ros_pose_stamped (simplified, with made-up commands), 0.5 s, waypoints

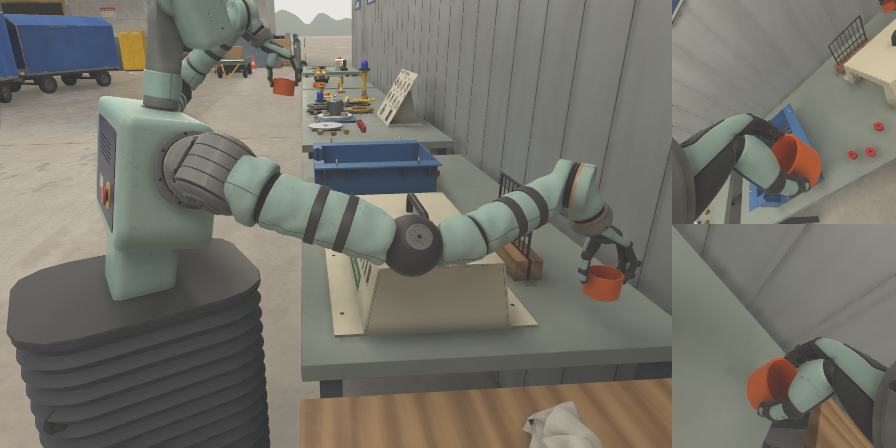R 682 -505 98, -1 0 -100, 91 -41 0, 54, tips 13 6 104, 18 72 105, 3 73 105. L 473 347 382, 1 -1 -100, -95 30 -1, 54, tips 13 -7 104, 17 -73 105, 3 -74 105. Base. Camera -105 -918 507, 47 80 -37, 86 -51 -2
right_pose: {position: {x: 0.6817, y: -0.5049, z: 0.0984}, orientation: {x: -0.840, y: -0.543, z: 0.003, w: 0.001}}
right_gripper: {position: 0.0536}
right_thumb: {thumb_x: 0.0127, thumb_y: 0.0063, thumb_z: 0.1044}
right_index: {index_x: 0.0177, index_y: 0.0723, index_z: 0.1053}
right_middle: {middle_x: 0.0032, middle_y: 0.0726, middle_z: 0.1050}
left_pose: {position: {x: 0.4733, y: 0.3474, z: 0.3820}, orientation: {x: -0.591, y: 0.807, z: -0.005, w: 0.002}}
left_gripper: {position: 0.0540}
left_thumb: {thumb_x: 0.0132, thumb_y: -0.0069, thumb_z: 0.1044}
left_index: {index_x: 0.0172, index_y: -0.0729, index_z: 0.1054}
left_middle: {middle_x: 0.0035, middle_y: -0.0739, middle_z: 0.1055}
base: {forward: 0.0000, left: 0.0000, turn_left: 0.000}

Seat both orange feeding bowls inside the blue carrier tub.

right_pose: {position: {x: 0.6117, y: -0.3447, z: 0.1860}, orientation: {x: -0.665, y: -0.746, z: 0.032, w: 0.027}}
right_gripper: {position: 0.0394}
right_thumb: {thumb_x: 0.0136, thumb_y: 0.0229, thumb_z: 0.1027}
right_index: {index_x: 0.0172, index_y: 0.0615, index_z: 0.1046}
right_middle: {middle_x: 0.0035, middle_y: 0.0662, middle_z: 0.1042}
left_pose: {position: {x: 0.4732, y: 0.3474, z: 0.3821}, orientation: {x: -0.591, y: 0.807, z: -0.005, w: 0.002}}
left_gripper: {position: 0.0396}
left_thumb: {thumb_x: 0.0142, thumb_y: -0.0240, thumb_z: 0.1025}
left_index: {index_x: 0.0171, index_y: -0.0614, index_z: 0.1043}
left_middle: {middle_x: 0.0040, middle_y: -0.0678, middle_z: 0.1050}
base: {forward: 0.0000, left: 0.0001, turn_left: 0.000}
